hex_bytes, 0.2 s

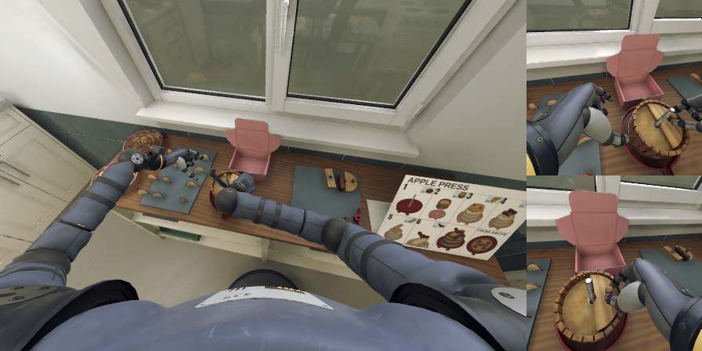R -104 605 372, -35 87 34, 69 -1 73, 4, tips 17 33 124, 18 58 126, 7 45 63, -10 42 56, -22 42 51. L -257 566 425, 60 79 -10, -13 -2 -99, 51, tips 15 -1 125, 15 -92 125, 6 -43 75, -10 -40 66, -22 -39 59. Base. Camera 753, 0 82 57, 100 0 0

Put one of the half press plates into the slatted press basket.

801801805800800800FFF7EA7468507EA8B285380080080080380D8017FC7F07FE800800800800800800763800800800800800800800800800800800800800800800800800800
